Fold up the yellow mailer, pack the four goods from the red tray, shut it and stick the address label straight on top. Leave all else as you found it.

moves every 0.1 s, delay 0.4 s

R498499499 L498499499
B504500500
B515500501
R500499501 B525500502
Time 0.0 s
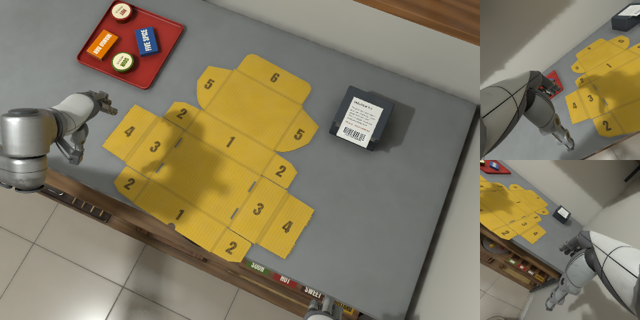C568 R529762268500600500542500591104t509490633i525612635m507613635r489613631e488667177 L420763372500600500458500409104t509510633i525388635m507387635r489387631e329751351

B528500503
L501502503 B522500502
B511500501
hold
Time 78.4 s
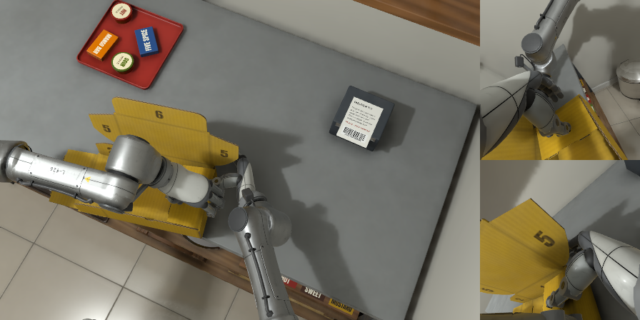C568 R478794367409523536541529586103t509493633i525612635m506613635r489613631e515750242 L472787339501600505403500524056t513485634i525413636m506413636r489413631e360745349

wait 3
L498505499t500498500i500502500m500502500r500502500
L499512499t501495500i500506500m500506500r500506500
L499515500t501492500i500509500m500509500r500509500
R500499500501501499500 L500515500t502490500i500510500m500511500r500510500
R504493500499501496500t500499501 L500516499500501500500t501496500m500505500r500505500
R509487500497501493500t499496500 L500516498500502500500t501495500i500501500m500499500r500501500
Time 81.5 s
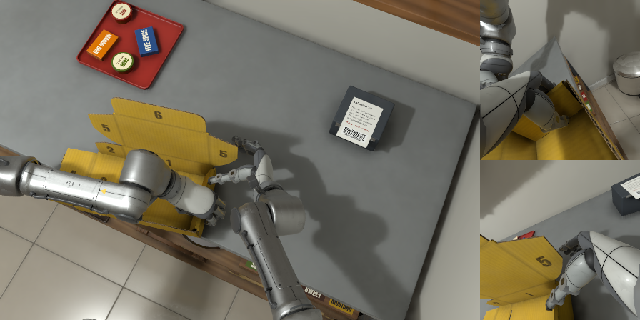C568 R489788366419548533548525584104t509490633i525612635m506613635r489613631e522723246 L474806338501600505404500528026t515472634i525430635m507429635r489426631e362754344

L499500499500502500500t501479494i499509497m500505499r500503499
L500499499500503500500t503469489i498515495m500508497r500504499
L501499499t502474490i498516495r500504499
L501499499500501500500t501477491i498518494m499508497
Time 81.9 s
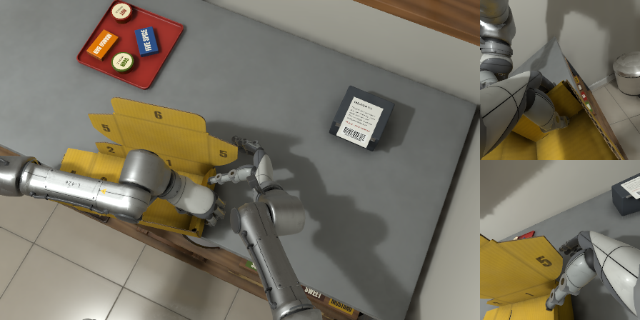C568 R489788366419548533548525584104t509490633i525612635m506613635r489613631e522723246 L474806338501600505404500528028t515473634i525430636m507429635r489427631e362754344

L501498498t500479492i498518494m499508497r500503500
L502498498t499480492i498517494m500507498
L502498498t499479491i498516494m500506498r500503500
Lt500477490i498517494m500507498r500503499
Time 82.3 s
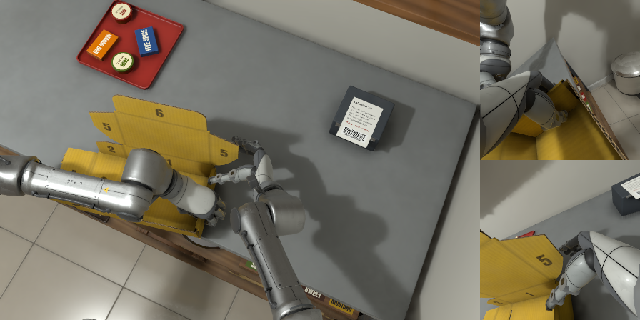C568 R489788367419548533548525584104t509490633i525612635m506613635r489613631e522723246 L475807338501600505405500530010t517460631i524434634m507434633r489431630e363753344

L500499499t500476489i497517493r500503499
Lt500474488i497518493m500508497r500503499
Lt500472487i497519492m500509497
Lt500471487i497520492
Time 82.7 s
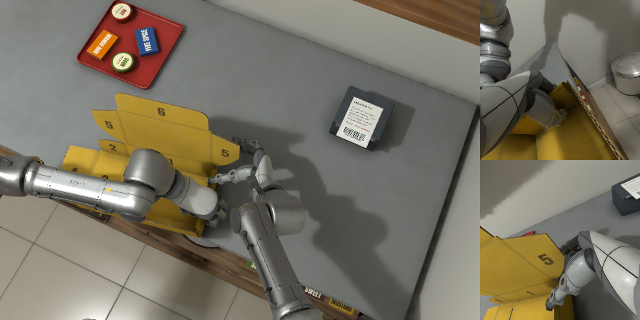C568 R489788366419548533548525584104t509490633i525612635m506613635r489613631e522723246 L476806338501600505405500531004t517458631i525438634m506438633r489434630e364753344

Lt500469485i496521491m499510496r500501500
Lt500468484i496522490m499511495r500502500
Lt500467483i499525489m499512495
Lt500466482r500502500
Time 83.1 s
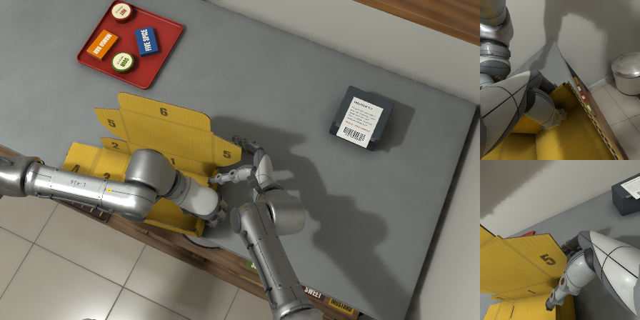C568 R489788366419548533548525584104t509490633i525612635m506613635r489613631e522723246 L476806338501600505405500531003t517458632i526439634m507438634r489437629e364753343

Lt500465482i495522490r500504499
Lt500465482i497523489
R496499498 L496499499t500465481i498524488
R494499497500501499500 L493499497500501500500t499465482
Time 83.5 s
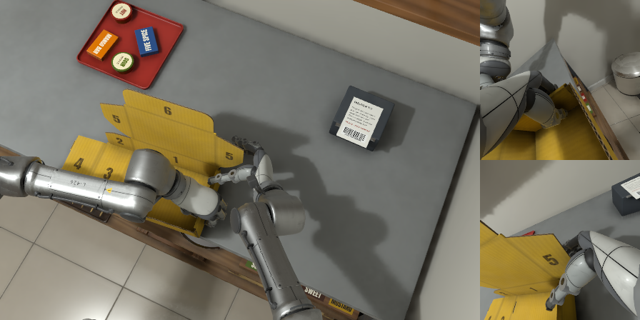C568 R489788366419548533548525584104t509490633i525612635m506613635r489613631e522723246 L476806338501600505405500531003t517459632i525440635m507439634r489437630e364753343

R489499495500502500500e500511494 L490499496500503500500t499465481i495522489r500503499
R487499492500503500500e499538480 L486499495500504500500t499465481
R487500489500505500500 L484499494500504500500t499465481
R486499489501505500500 L482499492500504500500t498465482
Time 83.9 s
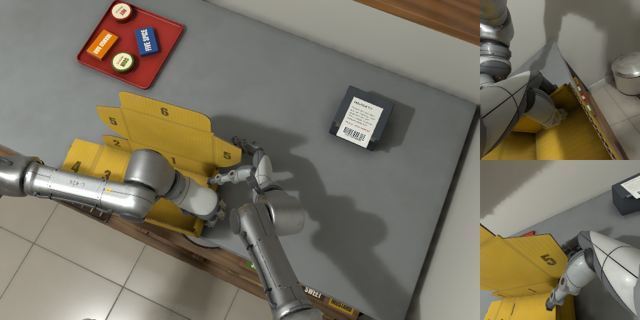C568 R489788366419548533549525584104t509490633i525612635m506613635r489613631e522723246 L476806338501600505405500531003t517459632i525440635m506439634r489439630e364753344

R485499490501505500500 L482499493500504500500t498465482
R487499493500504501500 L485499495500504500500t498465482r500503499
R491499495500502501500 L491499497t497465482e496496504
L496499498t497465482
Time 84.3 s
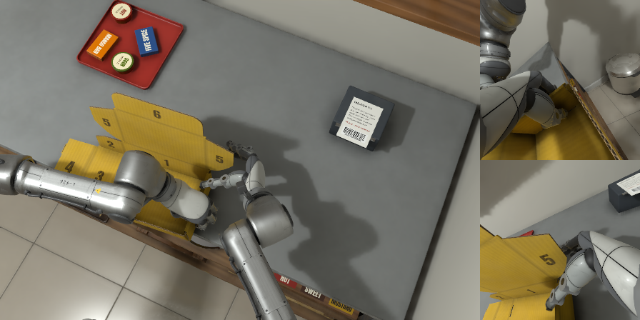C568 R485788363421549537553525581104t509490633i525612635m506613635r489613631e522733239 L470806335502600505407500536003t517459632i524440635m506439634r489439630e359754345

L498499499t497465482
Lt497465482
Lt496465482
Lt496465482
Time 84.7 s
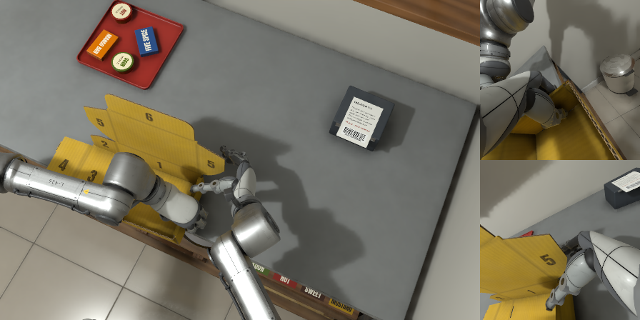C568 R481788361423549540557525579104t509490633i525612635m506613635r489613631e520742233 L465806334503600505409500540003t517459633i524440635m506439634r489439630e354754347

Lt496465482r500504499
Lt496466482
Lt495466482
Lt495466482
Lt495466482
R499499499 Lt494466482r500504498
Lt494466482
R499498499500501500500 L499499500500501500500t494466482
R500498499500502500500 Lt494466482
R500499499500503500500 L498499500500502500500t494466482
R500500498501503499500 L498499500500503500500t494466482
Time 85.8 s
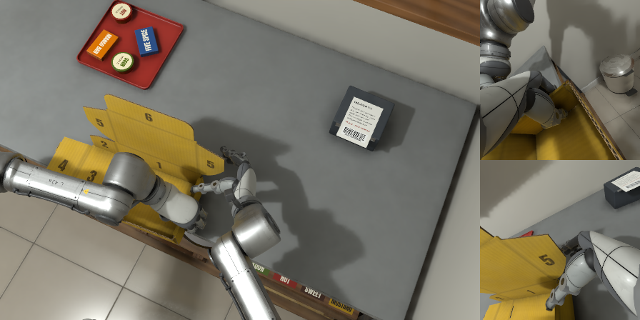C568 R481788361422548540556525579104t509490633i525612635m506613635r489613631e520742233 L465806334502600505408500540003t517459633i524440635m506440634r489440630e354754348

R500499498501503500500 L498499501500503500500t494466482
R500499498500502500500 L499499500500503500500t494466482
R500498500500501500500 L499499500t494466482
R499499500 Lt494466482
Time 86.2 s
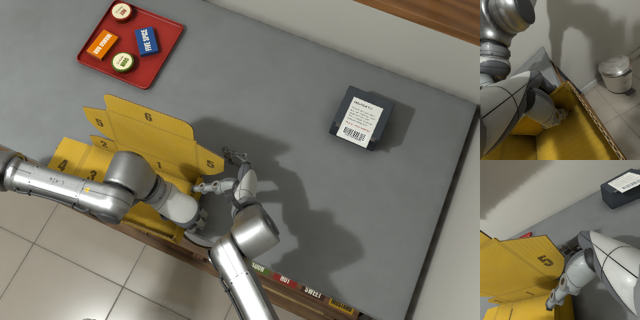C568 R482788360424548543559525577104t509490633i525612635m506613635r489613631e520744232 L465806334502600504410500543003t517459632i524440635m506440634r489440630e354753348

Lt494466482
Lt494466482
Lt494466482
R496503500 Lt494466482
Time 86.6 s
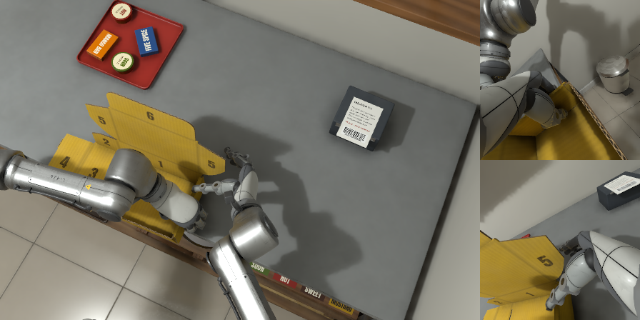C568 R483788360425548545561525575104t509490633i525612635m506613635r489613631e519747231 L465806334503600504411500546003t517459633i524439635m506440634r489440629e355753348

R494508503500501500500 Lt494466482
R495512503 Lt494466482
R497513501 Lt494466482
R498512499 Lt494466482
R499512499 Lt494466482
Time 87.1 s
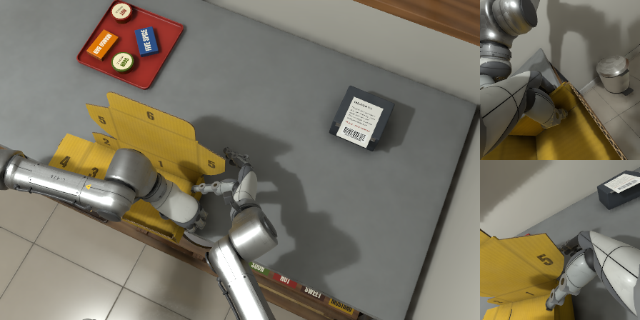C568 R482789361425548545561524575104t509490633i525612635m506613635r489613631e519747231 L465806334502600504411500545003t517459633i524440635m506440634r489440629e355753348

R498512499 Lt494465482
R498511498 Lt494465482
Rt500503501 Lt494465482
Rt500504501 Lt494465482
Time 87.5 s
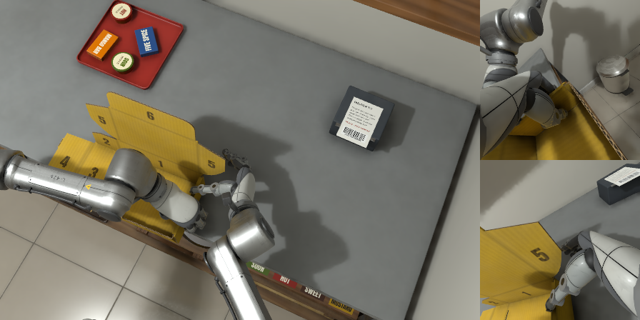C568 R481793361425547546561525575104t509489633i525612635m506613635r489613631e517752232 L465806334502600504411500545003t517459633i524440635m506440634r489440629e355753348

Lt499470486i497520490m500509495
Rt501505502 Lt496485494i499509496m500504498r500501499
Lt500500499i499500500m499500500r500499500
Rt501506502 Lt500501500i499499500m499499500
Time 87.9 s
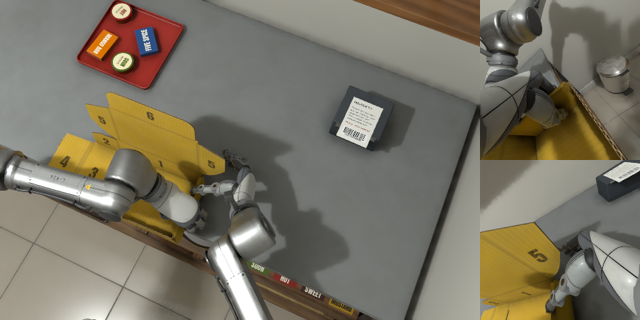C568 R481794362424547545561528574104t508487632i525612635m506613635r489613631e517751233 L465806334503600504411500545003t517459633i524440635m506440634r489440629e355753348

Rt501506502 Li499499500m500499500r500499500
Rt501507502 Li500499500r500499500
Lt500501500i500498500m500498500r500498500
Lt499505500i500494500m500494500r500494501
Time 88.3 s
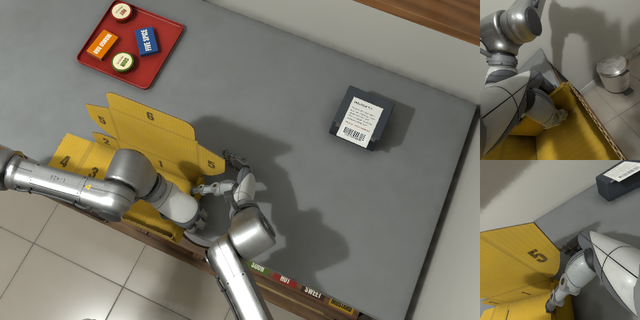C568 R481794362424547545561528574104t508488632i525612635m506613635r489613631e517750233 L465806334503600504411500545006t517461633i524438635m506439634r489440629e355753348

Rt501507502 Lt499507501i500493500m500493501r500493501
Li500495500r500494501
Rt501508503 Li501498500r500496501
hold
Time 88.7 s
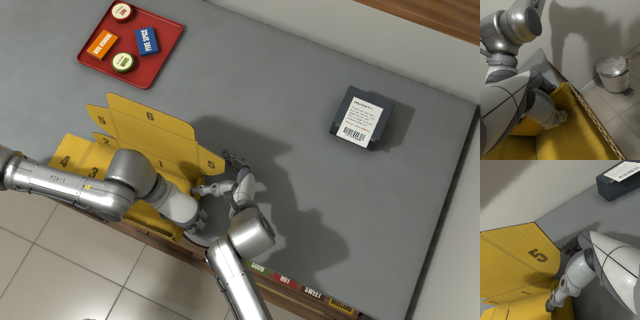C568 R481794361424547545561528574104t509488632i525612635m506613635r489613631e517750233 L465806334502600504411500546009t517462633i524436635m506437634r489438629e355753348

Rt501509503
L499499500
Rt501509503
Rt501510503 L499491500
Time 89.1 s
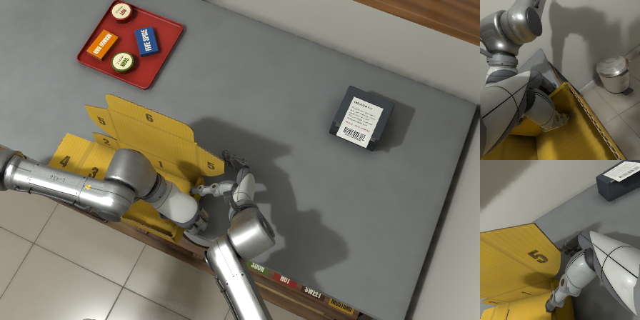C568 R481794361424547545561528574104t508488632i525612635m506613635r489613631e517751233 L465806334502600504411500546022t515469634i525430635m506431635r489431631e355753348

L499478500
L499464501
L498454501
Rt501511503 L494462505498497501500
L487481511495494503500
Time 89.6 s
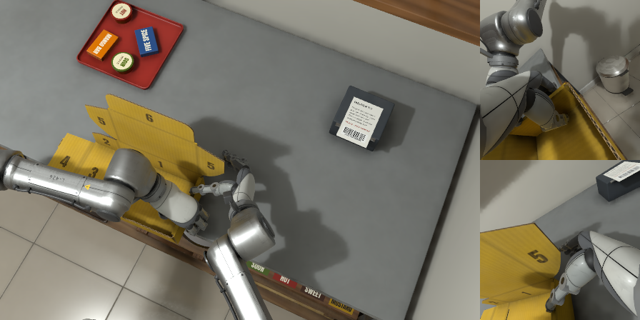C568 R481794361424547545561528574104t509488632i525612635m506613635r489613631e517751233 L465805334503600504411500546022t515469634i525430635m506431635r489430631e355752348

R499507499 L488499512496495502500
R499505500 L494511506498498501500
R500504499t502511503 L499515501
R500504499 L500515500
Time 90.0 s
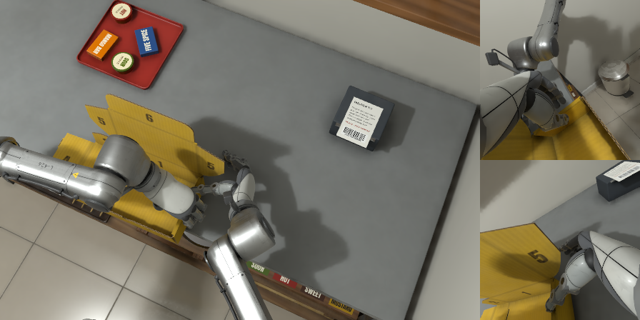C568 R481794361424547545561528574104t509489633i525612635m506613635r489613631e517751233 L464788335502600504410500544022t515469634i525430635m506431635r489430631e354744352

L498516500
L497514501i500496502m500496501
Rt501508502 L497506501
L497495501i501495503m501495502
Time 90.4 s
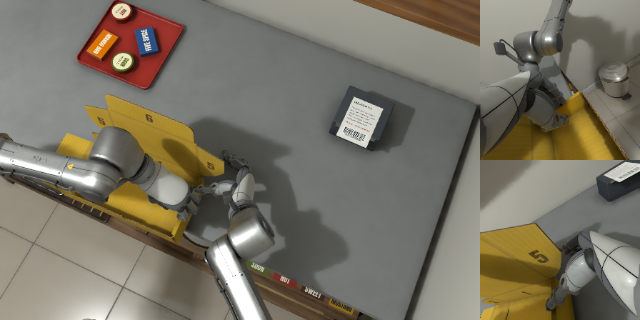C568 R481794361424547545561528574104t509490633i525612635m506613635r489613631e517751232 L461790337501600499408501540020t515469634i525432634m506432635r489430631e351745353

L498485501i501495502m501496501
L499476500i500498501m500499500
L499479499i500501499m500501499
R499504499 Lm500502500
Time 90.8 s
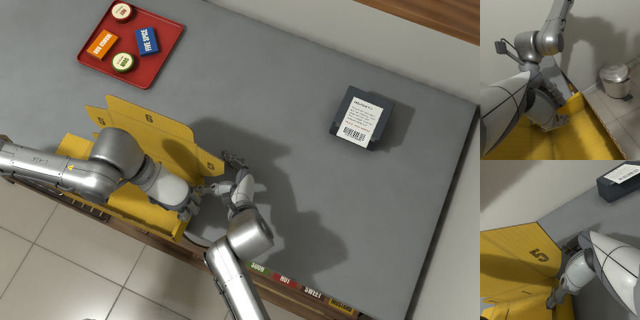C568 R481794361425548545561526575104t509491633i525612635m506613635r489613631e517751232 L461790337501600499408502540020t515469634i524433634m506432635r489430631e351745353

Li500502499
hold
Rt501509502i500501500m500499500r500499500 L499499500t500501500i500499500m500499500r500498500
R500496499t501507501i500497500m500496500r500496500 L491497503499500498500t499504500i500495500m500495500r500495500
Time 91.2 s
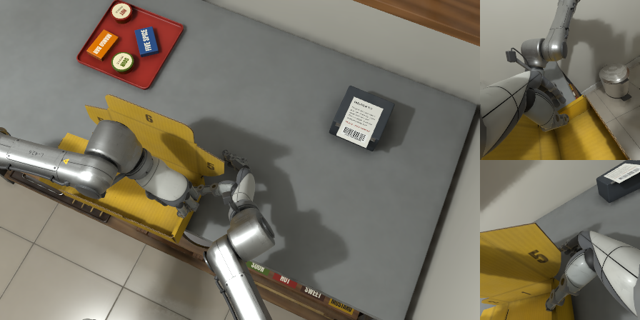C568 R481794361424548545561527574104t509490633i525612635m506613635r489613631e517751232 L461783338500600500408500540024t515469634i525429636m507429635r489430631e352741354

R502485497t501509501i500493500m500492500r500492500 L481494509499500497500t499508500i500492500m500492500r500492500
R513480489502500496500t501509500i500490500m500490500r500490500 L468490516498500495500t498510500i500490500m500490500r500490500
R529481477502499495500t501508500i500490500m500489500r500489500e515465481 L457487519496500493500t498509500i500491500m500491500r500490500
R539485470501498495500t501503500i500495500m500495500r500495500e518452478 L451485521496500491500t499506500
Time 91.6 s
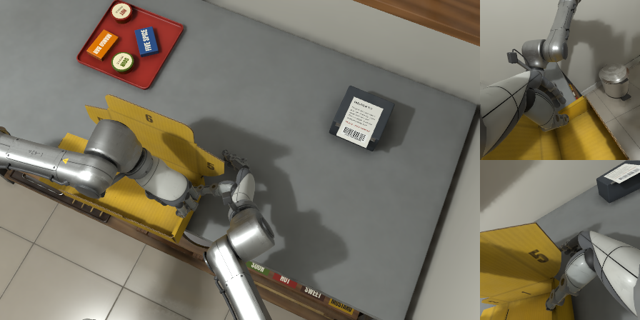C568 R481794361424548545561527575104t509490633i525612635m506612635r489613631e517751232 L461782338500600500408500540023t515469634i525430635m507430635r489429631e352741354

R541487468501497495500t501504500i500495500m500495500r500495500 L451485521496501491500r500497500
R534490471502494494500t500506500m500498500r500497500 L456489520494497493500
R525490476504491492500t500499500i500499500m500499500r500499500 L463492516492492495500e456502497
R513492484506490491500t500501500i500499500m500498500r500499500 L472497511491488497500
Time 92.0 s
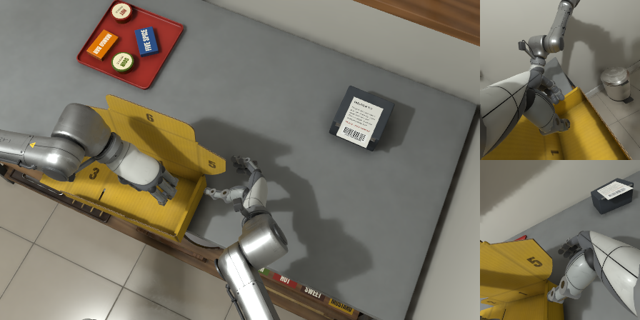C568 R490787355427551545562522575081t511502634i525600635m506600635r489600631e521743226 L446778345509599496409510540045t514480634i525418635m507418636r489417631e336742357

R501494490508489491500t500511500i500492500m500496500r500499500 L480500506490486498500
R494495493509487491500t500499500i500499500m500499500r500499500 L485502503490485499500
R492496493508487491500t500499500m500499500 L486501502491485499500
R491497492508486492500m500501500 L486502502491485499500
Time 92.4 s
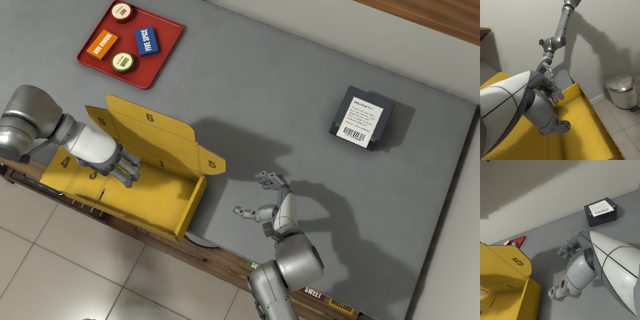C568 R504783344428556541556512582076t511505634i525597635m506598635r489598631e526721220 L429773352520597489408523531049t513482634i525417635m507417636r489416631e313744357

R491497492508486492500 L486502501490485499500
R491496493508487492500 L486501501490485499500
R491496494508487492500 L485502502491485499500
R491496494509486492500 L486502502491485499500
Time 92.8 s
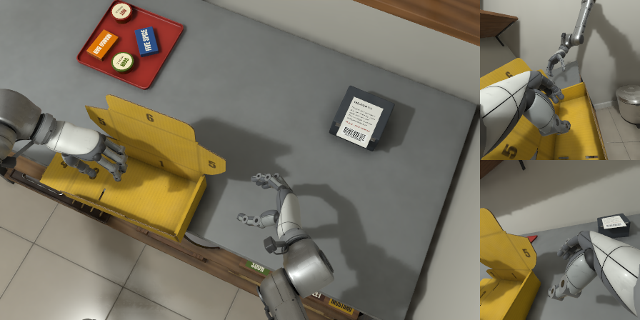C568 R503781341429560535540494591073t511507634i525595635m506595635r489597631e526705226 L423774353526594480404528506049t513482634i525417635m507417636r489416631e302748354

R491496494509486492500 L486502502491485499500
R492496494509487491500 L486502502491485499500
R492496494508487491500 L486501502491485498500
R493496494508487492500 L486502501491485499500
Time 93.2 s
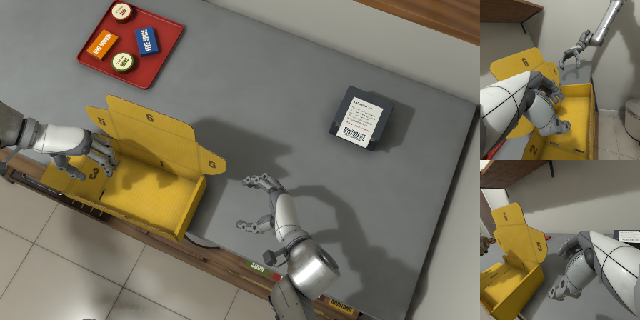C568 R500780338430565529519478596073t511506634i525596635m506596635r489597631e526703228 L418774354533591473406528480049t513482634i525417635m507417636r489416631e293753349

R492495494509487492500 L486502501490486499500
R492495494509487492500 L486502501490485499500
R492495493509487492500 L485502501491485499500
R492495493508486492500 L485502501491485499500
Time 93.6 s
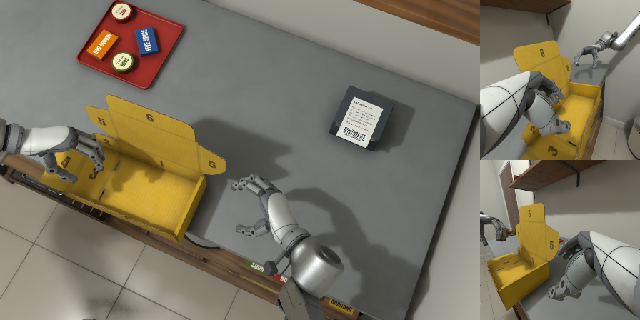C568 R497779335434571524496464593073t511506634i525596635m506596635r489597631e526703229 L412775355541586469414525455049t513482634i525417635m507417636r489416631e286759342

R493495493508487492500 L486502501491485499500
R492496494509487492500 L487502501491485499500
R492495494509486491500 L486502501491485499500
R492495493508486491500 L486502501491485499500
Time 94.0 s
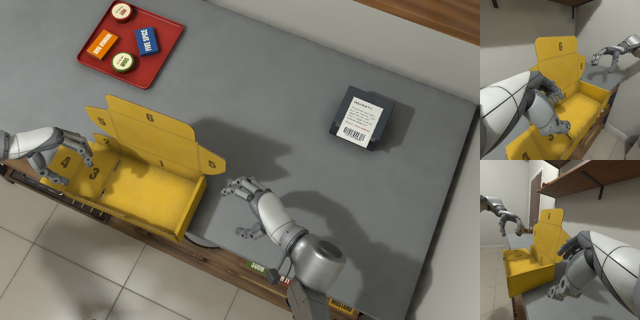C568 R494777332438576522473454585073t511506634i525596635m506596635r489597631e526703230 L407776355550580467427518434049t513482634i525417635m507417636r489416631e281766334

R492495493508487492500 L487502500491486499500
R492496494509487492500 L488505498490488496500
R492496494509487492500 L491508496490490492500
R491495494508487491500 L494510493492494488500
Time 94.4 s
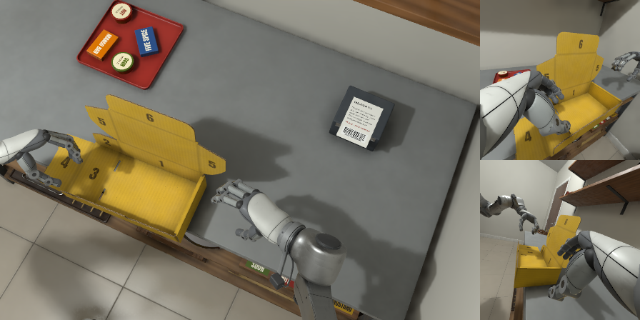C568 R492776329445581520451449570073t511506634i525596635m506596635r489597631e525702232 L401776356559575469445509417049t513482634i525417635m507417636r489416631e278773326

R490495494507487491500 L497512491493497485500
R482497502503489489500e497490514 L498511492494498486500
R472500512498493486500e494484524 L498509494495498489500
R466501520495496485500e491481532 L498506498497499493500
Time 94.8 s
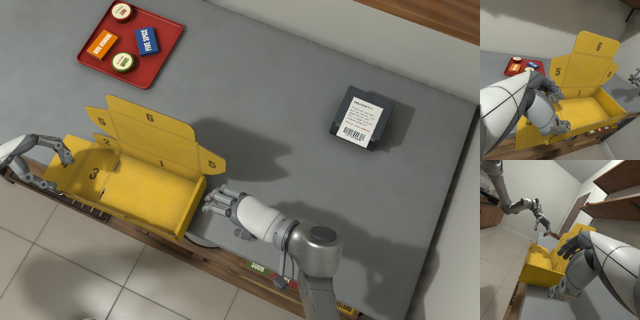C568 R489774327451585521432448552073t511506634i525596635m506596635r489597631e525701233 L398779355570564470460500408049t513482634i525417635m507417636r489416631e277781317

R464503522493497484500
R462503523492498483500
R461504523492499484500
R459509523493499485500 L499499498
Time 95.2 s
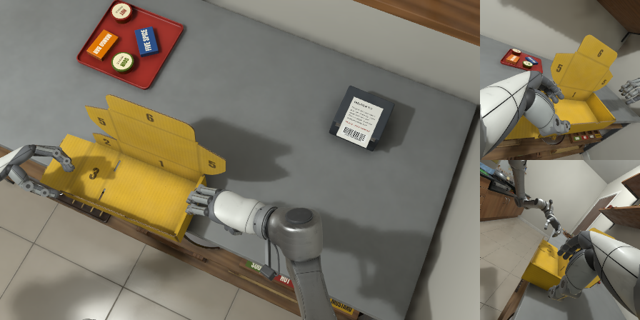C568 R480774329465592517417461540073t511506634i525596635m506596635r489597631e524696238 L398783352581548467463500407049t513482634i525417635m507417636r489416631e275788303

R456515522495499486500
R460515518496500489500
R469513512497500492500
R482507506499500496500
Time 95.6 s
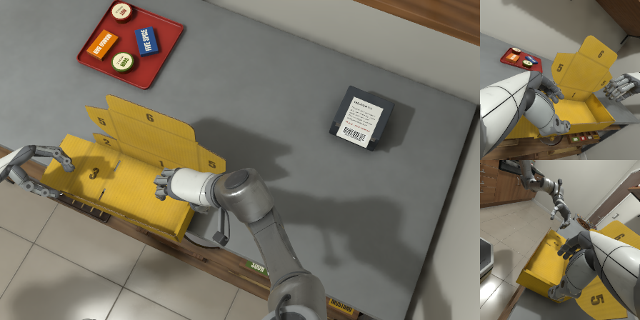C568 R465777339487599505410487541073t511506634i525596635m506596635r489597631e516686256 L398783353582547467463500407049t513482634i525417635m507417636r489416631e274789301

R493502502500500498500
hold
R501499498
hold
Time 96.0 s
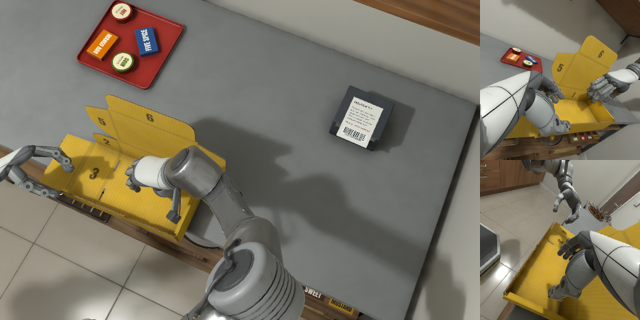C568 R450784346503600498409503540073t511506634i525596635m506596635r489597631e503681276 L397783353582547467463500407049t513482634i525417635m507417636r489416631e274789301

hold
hold
R501500499 L501499498
hold
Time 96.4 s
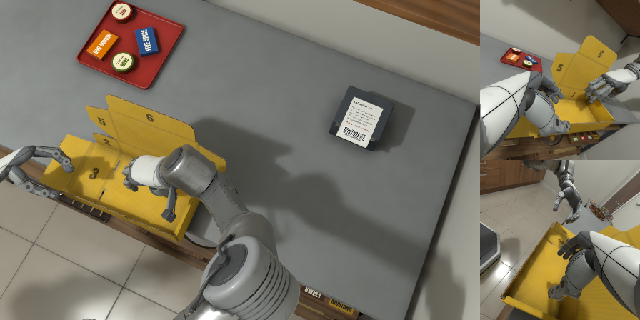C568 R450784346504600498409504540073t511506634i525596635m506596635r489597631e501680278 L397783352582547467463500407049t513482634i525417635m507417636r489416631e274789301

hold
hold
R500509498500500501500
R500520498
R501532499501499502500
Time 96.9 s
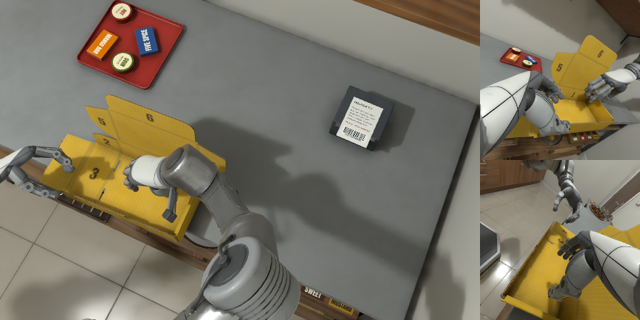C568 R450784346504600498409504540073t511506634i525596635m506596635r489597631e501680278 L398783352582547467463500407049t513482634i525417635m507417636r489416631e275789301

R502538499502499502500
R502536498502499502500
R501528499 L500499499
R500520499
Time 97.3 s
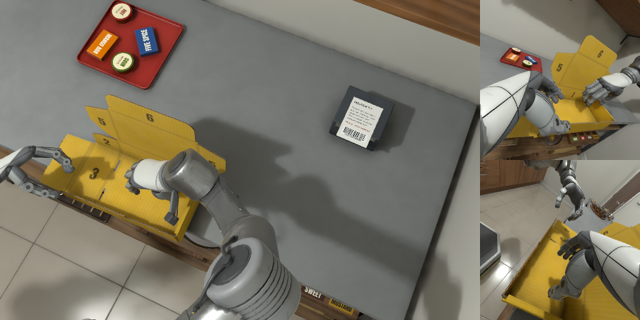C568 R450790346503600498408503540073t511506634i525596635m506596635r489597631e502684278 L398783352582547467463500407049t513482634i525417635m507417636r489416631e275789301

R499514499 L500501499
R500512499 L500510499
R500511499 L501522498500499500500
R501511498 L502535498
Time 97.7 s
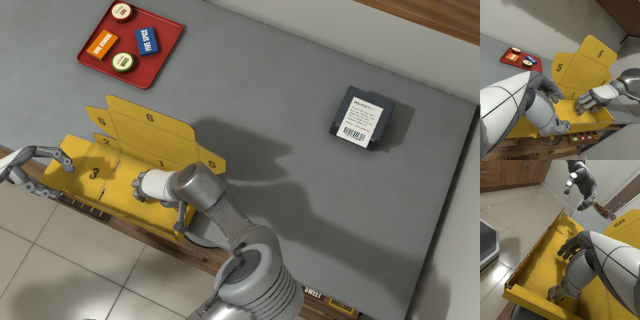C568 R451805346500600500408500539073t511506634i525596635m506596635r489597631e504699280 L398783352582547467463500407049t513482634i525417635m507417636r489416631e275789301

R501511498499500500500 L504542501500498500500
Rt500501500 L507530514
Rm500502501 L511514526
L517504530
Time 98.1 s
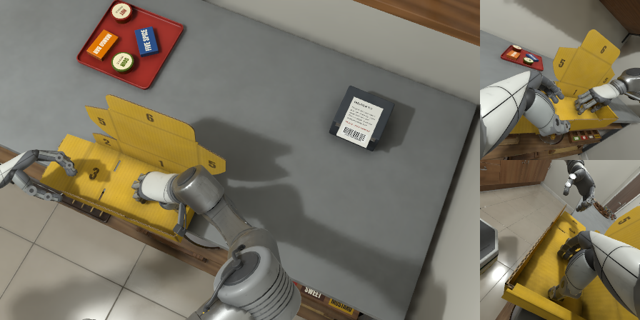C568 R450808346500600501408499539073t511506634i525595635m507595635r489597631e504703280 L398789352582547468463500407049t513482634i525417635m507417636r489416631e275790299

L522500526
Rt500502500m500503502 L529499518
L534499509
Ri500502501 L534499497t501497500
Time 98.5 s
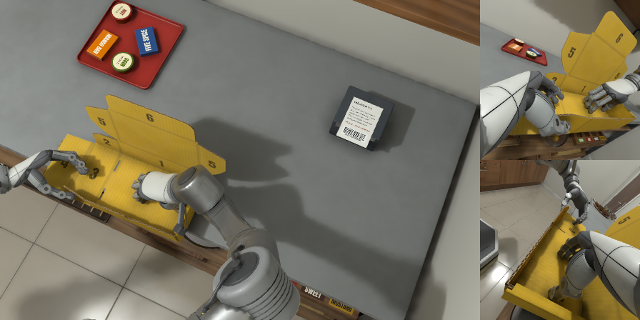C568 R450808346500600501408499539073t511505634i525595635m507594634r489597631e504703280 L402800359583546468464500407050t513483634i525417635m507417636r489416631e279792299

Rt500503500m499504502 L532500489
L525499484t501497500
Ri500502500m499504502 L515499484
L499499494501500501500
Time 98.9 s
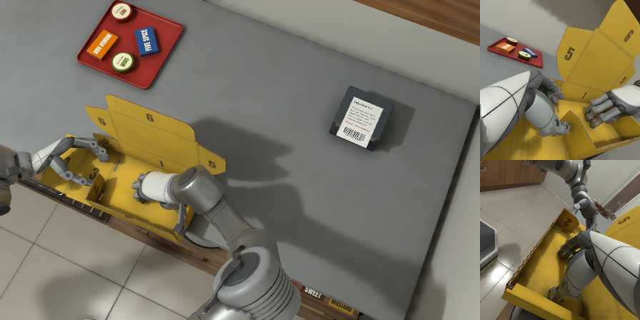C568 R450808346499600501408499539073t511505634i525595635m507594635r489597631e504703280 L414800366583546468464500407051t513484634i525417635m507417636r489416631e291794307

L483498507
Rt500502501m499504502 L469497518500500502500t500501500
Ri500501499 L461496523500500502500t500502500
Rt500503501 L460495525501502503500e459471524
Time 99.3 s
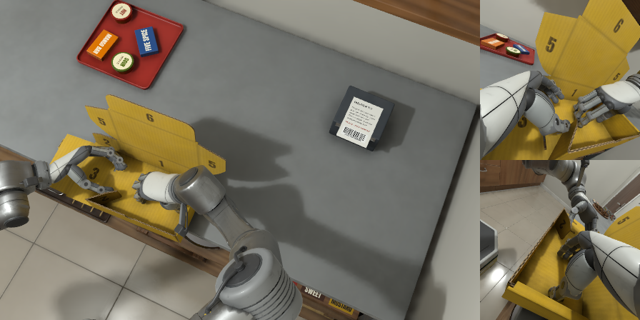C568 R450808346499600501408498539073t511506633i525596636m507595635r489597631e505703280 L423800359583547469465500407047t514480634i525417635m507417636r489416631e301799303

L463497526502504504500e461465529
L470498529502505505500t500501500e469461533
Ri500499500m499506501 L478499531502506505500
L493499533501507503500
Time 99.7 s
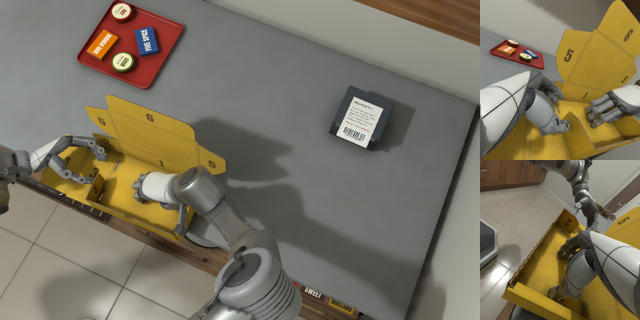C568 R450808346499600501408499539074t511506634i525596635m507595635r489597631e505703280 L409799367581550469464500407048t513481634i525417635m507417636r489416631e291794307

L507500532500507501500
Rt501504500m499506502 L518500521500507500500
Rm499507502 L524500506500506500500
L524500493500505499500
